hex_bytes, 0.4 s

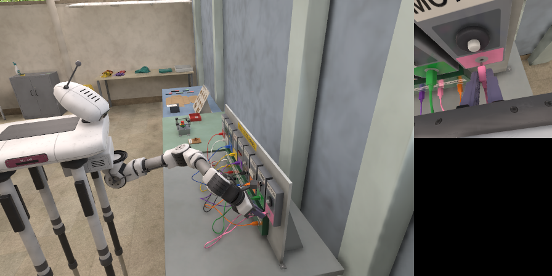R 173 667 745, 70 70 12, 17 0 -99, 13. Base. Camera 879, -2 42 91, 100 4 0

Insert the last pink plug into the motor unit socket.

8BE8028CB800800800FFF7FD8007FD
